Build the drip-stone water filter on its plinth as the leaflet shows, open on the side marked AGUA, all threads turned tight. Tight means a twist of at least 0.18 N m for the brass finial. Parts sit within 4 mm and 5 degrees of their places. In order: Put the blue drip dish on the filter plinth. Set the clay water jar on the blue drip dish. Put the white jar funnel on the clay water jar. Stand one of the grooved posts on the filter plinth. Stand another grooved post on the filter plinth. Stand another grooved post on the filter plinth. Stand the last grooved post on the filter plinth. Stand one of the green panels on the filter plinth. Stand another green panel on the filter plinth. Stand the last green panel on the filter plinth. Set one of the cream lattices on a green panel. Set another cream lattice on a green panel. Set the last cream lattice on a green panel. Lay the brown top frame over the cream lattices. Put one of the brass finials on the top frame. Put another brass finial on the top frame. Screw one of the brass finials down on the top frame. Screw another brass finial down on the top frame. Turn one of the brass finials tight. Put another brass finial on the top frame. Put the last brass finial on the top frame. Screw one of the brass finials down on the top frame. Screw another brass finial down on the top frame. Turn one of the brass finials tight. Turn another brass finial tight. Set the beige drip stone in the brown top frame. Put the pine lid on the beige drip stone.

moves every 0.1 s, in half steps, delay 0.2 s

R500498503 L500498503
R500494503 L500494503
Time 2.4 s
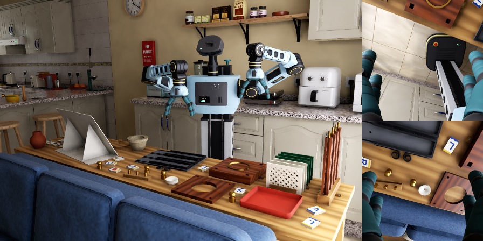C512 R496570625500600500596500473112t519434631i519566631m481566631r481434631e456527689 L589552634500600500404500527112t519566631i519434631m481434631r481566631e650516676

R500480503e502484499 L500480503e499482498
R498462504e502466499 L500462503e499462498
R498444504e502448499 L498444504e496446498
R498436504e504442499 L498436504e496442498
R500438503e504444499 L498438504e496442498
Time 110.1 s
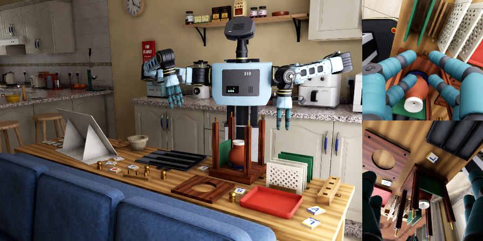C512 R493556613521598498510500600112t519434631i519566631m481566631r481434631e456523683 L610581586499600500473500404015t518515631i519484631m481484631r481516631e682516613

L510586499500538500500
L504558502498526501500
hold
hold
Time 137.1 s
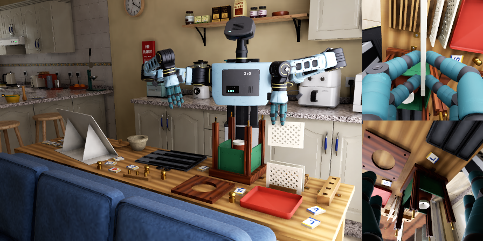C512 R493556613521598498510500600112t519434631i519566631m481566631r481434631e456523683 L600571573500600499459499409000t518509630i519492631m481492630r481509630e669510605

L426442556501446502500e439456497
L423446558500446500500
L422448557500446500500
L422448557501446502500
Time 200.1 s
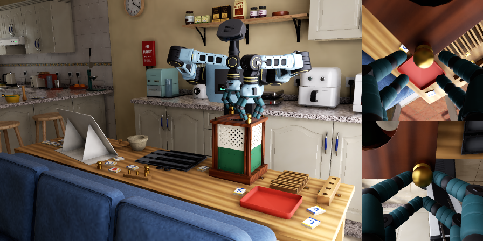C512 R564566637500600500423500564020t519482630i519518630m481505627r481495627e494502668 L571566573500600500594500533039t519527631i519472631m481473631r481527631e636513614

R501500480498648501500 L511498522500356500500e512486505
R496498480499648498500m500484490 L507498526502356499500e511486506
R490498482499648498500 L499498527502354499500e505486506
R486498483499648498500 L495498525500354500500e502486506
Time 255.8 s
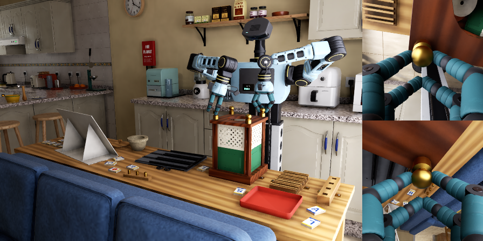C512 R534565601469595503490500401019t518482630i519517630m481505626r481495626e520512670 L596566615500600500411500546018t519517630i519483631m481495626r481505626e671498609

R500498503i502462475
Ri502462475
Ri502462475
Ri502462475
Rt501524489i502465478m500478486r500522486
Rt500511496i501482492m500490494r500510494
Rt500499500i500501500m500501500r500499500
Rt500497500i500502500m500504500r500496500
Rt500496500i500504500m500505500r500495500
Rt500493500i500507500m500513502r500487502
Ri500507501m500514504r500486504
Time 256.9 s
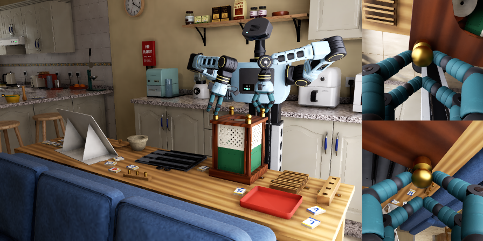C512 R534565601469595503490500401024t518480630i519519630m481507626r481493626e520512670 L596566614500600500411500546018t519517630i519483631m481495626r481505626e671498609

Rt500498501i500504501m500513504r500487504
Rt500499501i500503501m500510503r500490503
R501498504499500496500i500502500
R501496504499500490500
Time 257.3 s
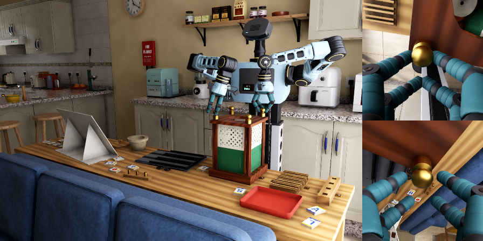C512 R533565601469595503490500401036t518474631i519526631m481521629r481479629e520512670 L596566614500600500411500546018t519517630i519483631m481495626r481505626e671498609

R498496504497500481500t501499500m500502500
R495500504498500473500t501503500i500497500m500498500r500502500
R493502504495500467500t500504499i500495499m500495499r500505499
R493504504496500464500t500502500i500499500m500499500r500501500
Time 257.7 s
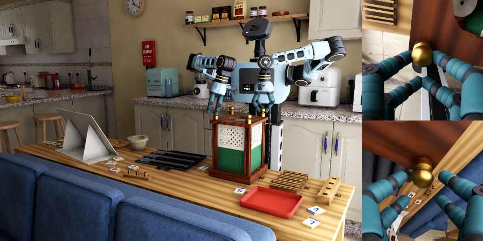C512 R534564601472596503490500401038t518473631i519527631m481526631r481474631e519512671 L596566614500600500411500546018t519517630i519483631m481495626r481505626e671498609

R495504504495500467500t500505500i500489500m500490500r500510500
R495502504496500474500
R498502504498500483500t500505500i500495500m500496500r500504500
Rt500505500i500501500m500496500r500504500
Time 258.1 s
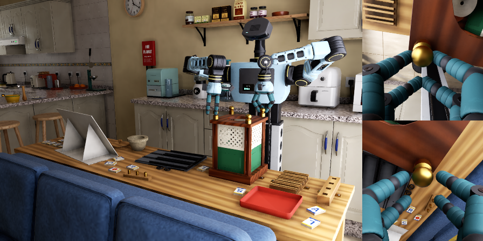C512 R533565601492600501490500401030t519477631i519523631m481523631r481478631e514515674 L596566614500600500411500546018t519517630i519483631m481495626r481505626e671498609

Rt500507498i500487496m500490497r500510497
Rt500516493i500471487m500476488r500525488
Rt500522489i500462479m500469481r500531481
Rt500520491i500466482m500480488r500520488
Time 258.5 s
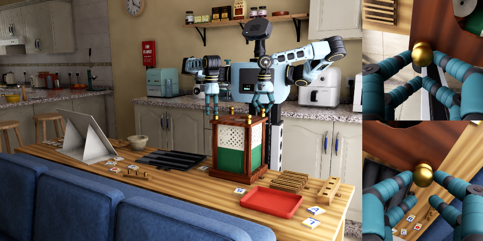C512 R533565602500600500490500401023t519482631i519520632m481514630r481486630e512517675 L596566614500600500411500546018t519517630i519483631m481495626r481505626e671498609

Rt500517492i500470485m500485491r500515491
Rt500516493i500472486m500486492r500514492
Rm500487493r500513493
hold
R501496504
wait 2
R502498509500528500500 L498496501t500484494i500528485m500516491r500484491
R503500513500558500500 L498492501t500496499i500507498m500504498r500496498
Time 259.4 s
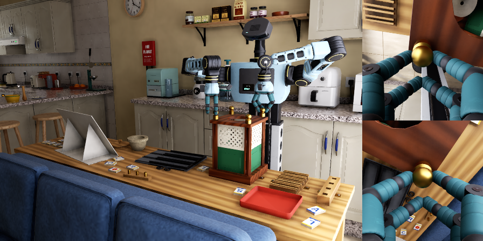C512 R533566601500600500490500401020t519482630i519518631m481506627r481495627e512517675 L596566614500600500411500546018t519517630i519483631m481495626r481505626e671498609

R506500519500594500500 L498492501t500501500i500498500m500499500r500501500
R510500521500618500500 Lt500503500i500497500m500497500r500503500
R515500521499634498500 Lt500506500i500494500m500491501r500509501
R519500518499640498500e497486508 Lt500510500i500491500m500485503r500515503
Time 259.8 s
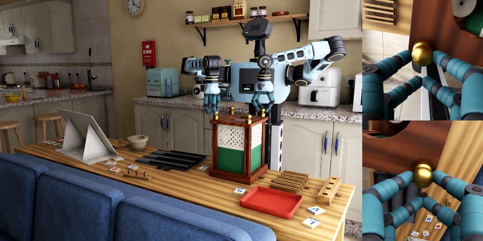C512 R533566603500600500456500410020t519482630i519518631m481506627r481495627e511516676 L595566614500600500411500546023t518519631i519480631m481493627r481507627e671498609

R520500514500642500500 Lt500507500m500485503r500516503
R522498510502642499500 Lt500503500i500497500m500488503r500512503
R524498506502642499500 Lr500508502
R525498502500642500500 Lm500496501
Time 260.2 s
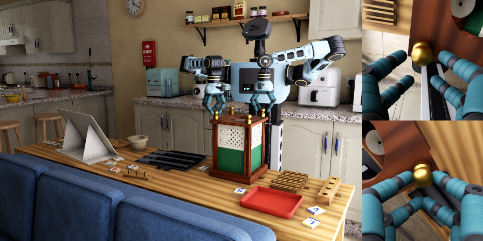C512 R536566605499600500405499470020t519482630i519518631m481506627r481495627e510514678 L595565614500600500411500546040t518528631i519472631m481479629r481521629e671498610

R523498496500642500500 Lm500497501
R522498492500642500500
R519500489499642498500e522486486 Lr500501500
R517500486498642501500i500471485m500486492r500514492
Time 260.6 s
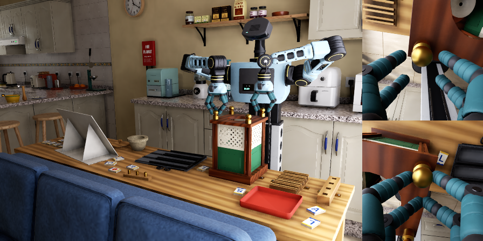C512 R539566605500600500408499540020t519482630i519518631m481506627r481495627e512512677 L595565614500600500411500546039t518527631i519472631m481474631r481526631e671498610

R511500482500642500500
R507498481500642500500
R501498480500642500500
R497498481498642501500t500517493i500471485m500485491r500515491
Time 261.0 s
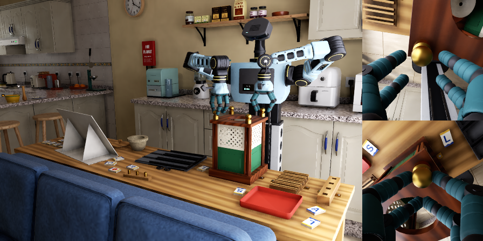C512 R542566602500600500477500597020t519482630i519518631m481506627r481495627e516510675 L595565614500600500411500546039t518527631i519472631m481473631r481527631e671498610

R493498482498642501500
R488498484498642501500
R484498487500642500500
R481498490500644500500e516490494
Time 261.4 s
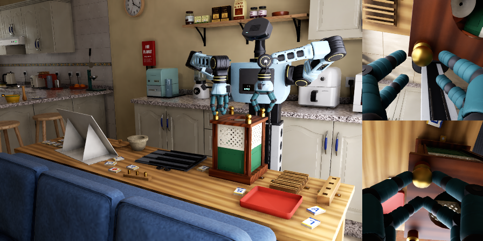C512 R542566599500600500547500588020t519482630i519517631m481506627r481495627e519509672 L595565614500600500411500546039t518527631i519472631m481473631r481527631e671498610

R480498496500642500500
R479498500498642501500 Lt500496500i500504500m500504500r500496500
R478498506498642501500 Lt500494499i500510498m500510498r500491498
R478498508500642500500t500514495i500477490m500488494r500512494 Lt500496500i500505500m500505500r500496500
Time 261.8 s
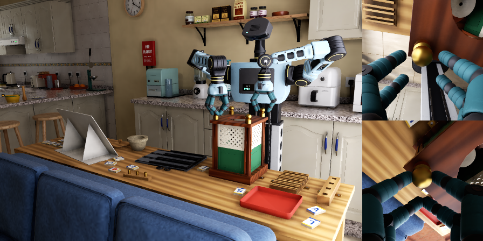C512 R538566596500600501599500515020t519482630i519517631m481506627r481495627e522508671 L595565614500600500411500546039t518527631i519472631m481473631r481527631e671498610

R481498514500636500500t500505498i500492497m500496498r500504498 Lt500494500i500506500m500502500r500495500
R483498514500622500500t500499500i500501500m500501500r500499500 Lt500491498i500514496m500513496r500487496
R491500513500584500500t500497500i500503500m500503500r500497500 Lt500497500i500504500m500504500r500497500
R495500510500544500500t500495500i500504500m500505500r500495500 Lt500502501i500499500m500503501r500498501
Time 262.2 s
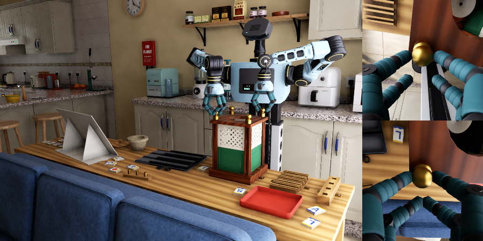C512 R535566597500600500580500439021t518481630i519518631m481506627r481494627e521505673 L595565614500600500411500546024t518520631i519480631m481479631r481520630e671498610

R497498505500516500500t500490500i500509499m500515502r500485502 Lm500500502r500500502
R500498503t500494500i500508500m500516503r500484503 Lt500494498i500510497m500507498r500494498
Ri500505500m500514503r500486503 Lt500483493i500527489m500523489r500478490
Ri500501500 Lt500474487i500538478m500533478r500467479
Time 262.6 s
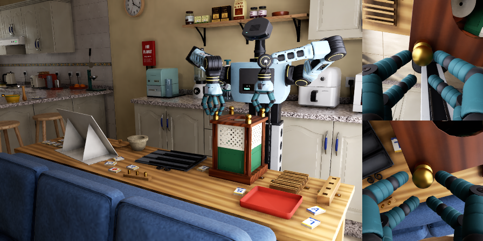C512 R534566598500600500560500420036t518473631i519525631m481516628r481485628e520504674 L595565614500600500411500546025t518521631i519479631m481485631r481515630e671498610

R501498502500494500500m500505501r500495501 L501498502500514500500i500537478m500526482r500474483
R501496502500486500500 L504498499500540500500t500476489m500523485r500477485
R504496499500466500500 L509498495500574500500i500536479m500522486r500478486
R507496496500444500500 L512498490498608501500t500477490i500535480m500521487r500479487e515524490
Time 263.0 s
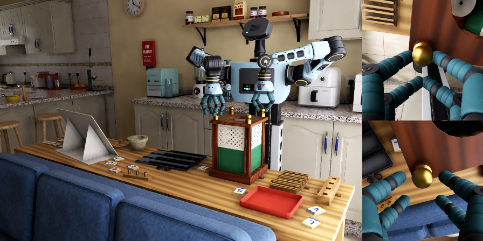C512 R534566598500600500560500420040t518472630i519528631m481526630r481474631e520504674 L595566614500600500412500547019t518518630i519482631m481496626r481505626e671498609

R512498495500414500500 L511498485498630501500t500478490e515526490
R516500494500388500500 L510498481500642500500t500479491i500534481m500520487r500480488e512526490
R519500497500368500500 L504498480500646500500e505526490
R521500500500360500500 L499498480500648500500i500533482m500519488r500481488e502526490
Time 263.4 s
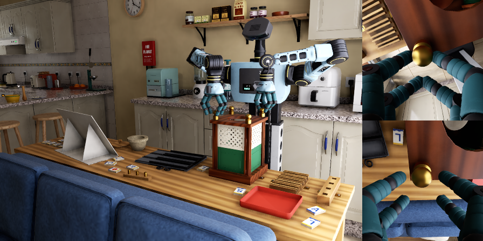C512 R535565597500600500580500440040t518472630i519528631m481527631r481473631e521505673 L597566612500600500448500585019t518518630i519482631m481495627r481506626e673502608

R522500504500356500500 L494498481500648500500e496524490
R522500510500356500500 L490498482500648500500t500480492r500481489e491522489
R520498514499354498500 L484498485500648500500m500518489e485520489
R517498520499354498500 L481498490500648500500e481518490
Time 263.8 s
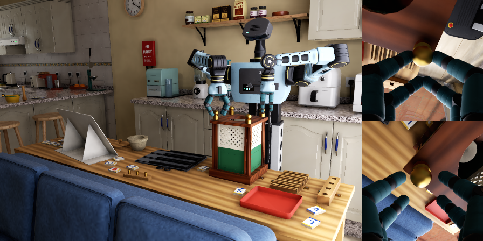C512 R539566596500600501597500524040t518472630i519528631m481527631r481473631e522508671 L598566608500600500539500592019t518518630i519482631m481495627r481506627e674506606

R514498522500354500500 L479500494500648500500i500532483r500482489e478518490
R510498523500356500500 L476498497500648500500e477514491
R505498524500356500500 L476498502500648500500
R501500526500356500500 L475498508500646500500t500481492i500531484m500517490r500483490
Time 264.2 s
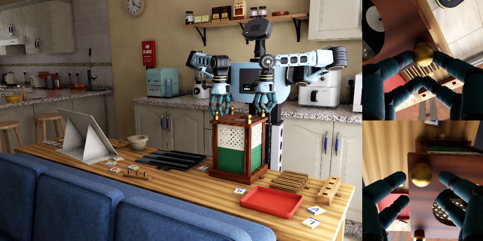C512 R542565599500600500546500589040t518472630i519528631m481527631r481473631e519509672 L595566605500600500595500531019t518518630i519482631m481495627r481506627e672509605

R497500527500354500500 L476498512500646500500
R491500526500354500500 L480498517500648500500e476514494
R487498525502354499500e481508514 L483498520500648500500e480510496
R484498522500356500500 L487498525500648500500e483510496
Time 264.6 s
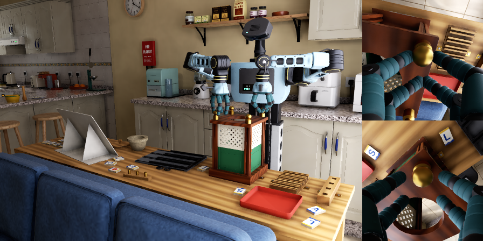C512 R542566603499600500465500594040t518472630i519528631m481527631r481473631e516510674 L591566606500600500586500449019t518518630i519482631m481495627r481506627e668512603

R483498517500356500500 L493498525500646500500e486512496
R481498511500354500500 L498498525500646500500e493514495
R478498506500354500500 L504498526500646500500e496516495
R477498501500354500500 L508498525500648500500e502514496
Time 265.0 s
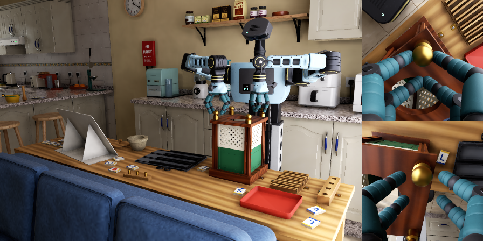C512 R539565606500600500407500536040t518472630i519528631m481527631r481473631e512512677 L588566609500600500517500402019t518518630i519482631m481495627r481506627e665514603

R480500496500356500500 L512498524500648500500e507514496
R482500492500356500500 L517498520500648500500e509514498
R484500487500354500500t500504500i500496500m500496500r500503500 L519498516500642500500t500490497i500516494m500509496r500491496e511514498
R487498485500354500500 L520498511500634500500t500501500i500501500m500500499r500501500e514514498
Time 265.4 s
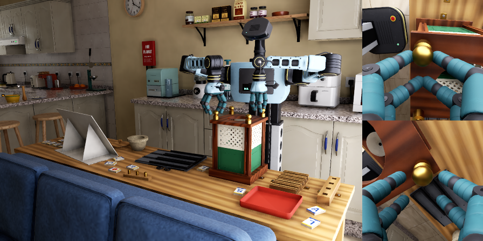C512 R535565605500600500411500454040t518472630i519528631m481527631r481473631e510514678 L590566613500600500437500422019t518518630i519482631m481495627r481506627e665516602

R490498482500358500500t500511500i500489500m500489500r500511500 L517498507500606500500t500502500i500498500m500498500r500502500e511514498
R493500482500366500500i500492500m500492500r500508500 L511500504500564500500t500504500i500496500m500496500r500504500e507508499
R498500486500394500500t500506498i500489497m500490497r500511497 Lt500509500i500492500m500486502r500513502
R499500493498436501500t500512494i500476489m500479490r500522490 Li500492500m500484503r500515503
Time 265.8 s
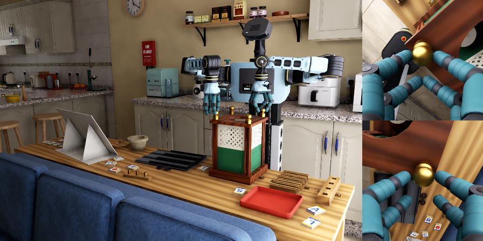C512 R533565602501600500474500403025t518480631i519521631m481520631r481479631e511516676 L592566615500600500401500483025t518520630i519480631m481493627r481508627e667518602

Rt500522489i500464479m500468481r500532481 L501498504500502500500t500504501i500495500m500485503r500514503
Rt500523488i500463478m500472482r500528482 Lm500490502r500509502
Rt500526488i500461477m500476485r500523485 Lr500506501
Rt500525488
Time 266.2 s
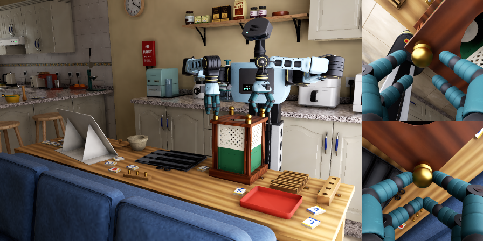C512 R533566600500600500511500401020t519482629i519518630m481506625r481495625e513517675 L593566614500600500401500490039t518528631i519473631m481479630r481521630e668519602

R501496504500504500500 L500500503500498500500
R501496507500526500500i500461476r500524484 L498498501500490500500m500499500
R502498511500556500500 L496498501500478500500m500499500
R504498517500594500500 L493498501500454500500r500501500
R507498523500622500500 L490498501500430500500
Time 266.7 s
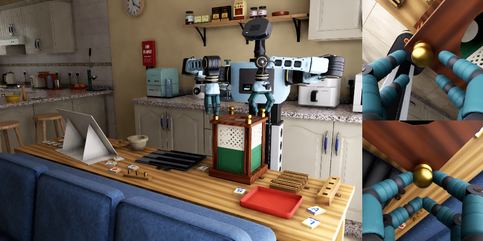C512 R533566601500600500508500400020t518482629i519518630m481505626r481495626e512517675 L593566615500600500401500489039t518528631i519472631m481474631r481527631e668519602

R511498525502640499500 L486498496500400500500e486488502
R514498522502646499500 L485498492500378500500e484482503
R519498518500648500500 L485500486500364500500
R522498516500648500500 L487498485500358500500
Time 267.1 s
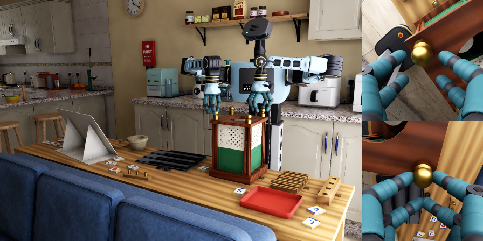C512 R534566603500600500448500414020t518483629i519518630m481505626r481495626e511516677 L591566614500600500411500455039t518528631i519472631m481473631r481527631e666518602

R523498509499648498500e506484500 L491500481500354500500
R525498505499648498500 L496498480499354498500
R524498500500650500500 L501498480499354498500e501484504
R523498496500650500500 L507498481500356500500e507484505
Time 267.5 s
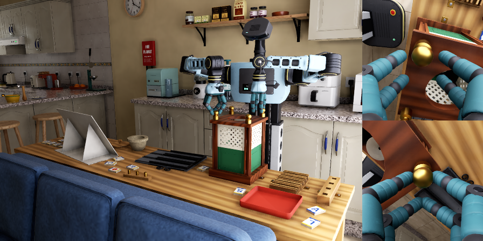C512 R537566606500600500401500483019t518483629i519518630m481505626r481495626e510514678 L589566611500600501471501404039t518528631i519472631m481473631r481527631e664516602

R521498490500650500500 L511498482498354501500e512484505
R518498487500648500500 L515498484498354501500e514488504
R513498484500648500500 L518498487500354500500e517488504
R510498481498648501500 L519498491500356500500e518488506
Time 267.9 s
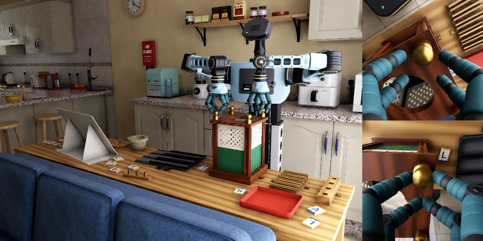C512 R540566605500600500417500556019t518483629i519518630m481505626r481495626e513512676 L589566608500600500543500410039t518528631i519472631m481473631r481527631e666513603

R504498480498648501500 L523500496500356500500e519486507
R500498482498648501500 L524498500500356500500e519488507
R494498481498650501500 L524498506500354500500e519486507
R490498482498650501500 L522498510500354500500e519486507
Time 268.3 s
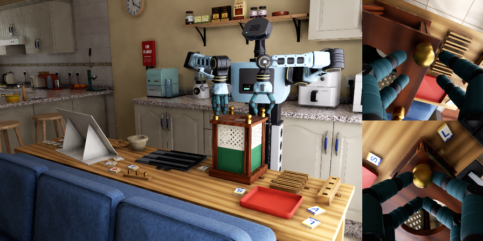C512 R542566601500600501498499600019t518482629i519518630m481505626r481495626e517510674 L592566605500600500598500482039t518528631i519472631m481473631r481527631e669511604

R485498486498650501500 L522498516500354500500e515484508
R482498492497648500500 L519498518500354500500e512484508
R480498496497648500500 L514498522500354500500e508482509
R479498500500648500500 L510500523500356500500e505482509
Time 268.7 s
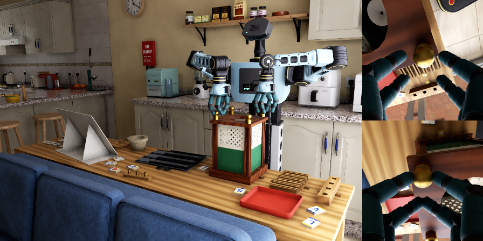C512 R541566597500600501575500566019t518482629i519518630m481505626r481495626e521509672 L596566606500600500579500562039t518528631i519472631m481473631r481527631e673508605

R477498504500648500500 L504498526500356500500e499480508
R478498508500648500500t500519493i500469484m500482489r500519489 L499498527500356500500t500496500i500504500m500504500r500496500e494478508
R481498514500640500500t500507498i500489496m500494497r500507497 L495498525500354500500t500493498i500509498m500508498r500492498e489474509
R485498516500624500500t500499500i500501500m500501500r500499500 L491498523500356500500t500495500i500505500m500504500r500496500e485472510
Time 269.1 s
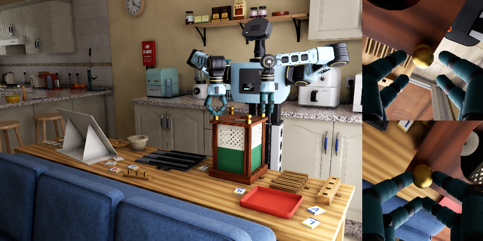C512 R537566596500600500599500487019t518482629i519518630m481505626r481495626e521507672 L598566610500600500506500600039t518528631i519472631m481473631r481527631e674505607

R489498512500586500500t500497500i500503500m500503500r500497500 L489498520500362500500t500495500i500510500m500509501r500490501e482474510
Rt500495500i500504500m500504500r500495500 L486498517500376500500t500496501i500503501m500503501e481476509
Rt500491501i500507500m500514503r500486503 L491500511500414500500t500495500i500499500m500504500r500496500e484484506
Rt500494501i500507500m500516504r500484504 Lt500495499i500508498m500506498r500494498
